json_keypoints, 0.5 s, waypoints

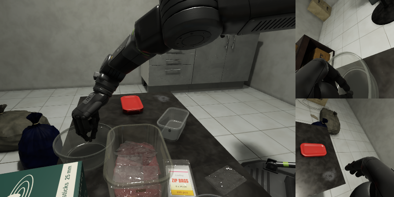R 466 -51 848, 0 0 -100, 100 0 0, 96, tips 15 -12 123, 21 106 124, 4 106 125, -13 107 122, -28 104 102. L 657 416 556, -16 6 -99, -34 -94 0, 0, tips 15 -39 125, 16 -57 126, 7 -44 71, -10 -41 63, -21 -39 57. Camera 272 701 875, 49 -78 -39, -84 -54 2
{"right": {"points": [465.8, -51.2, 968.4, 407.5, -51.4, 848.6, 523.5, -51.3, 848.3], "thumb": [14.9, -12.0, 123.1], "index": [21.1, 105.6, 124.2], "middle": [3.9, 106.3, 125.3], "ring": [-12.6, 106.7, 121.6], "little": [-28.2, 104.3, 102.2]}, "left": {"points": [676.6, 408.9, 674.3, 654.0, 406.9, 556.0, 660.9, 425.7, 556.1], "thumb": [14.7, -38.5, 124.6], "index": [16.3, -56.8, 125.8], "middle": [6.5, -43.8, 71.3], "ring": [-9.6, -40.6, 63.5], "little": [-21.3, -39.0, 57.3]}}

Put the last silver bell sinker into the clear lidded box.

{"right": {"points": [465.8, -51.5, 968.8, 407.7, -51.7, 848.9, 523.7, -51.6, 848.8]}, "left": {"points": [640.5, 347.4, 725.4, 617.8, 342.1, 607.2, 622.6, 361.5, 607.1], "thumb": [15.7, -41.9, 123.8], "index": [16.8, -53.3, 124.8], "middle": [6.5, -43.8, 71.2], "ring": [-9.7, -40.9, 64.0], "little": [-21.1, -39.0, 57.2]}}
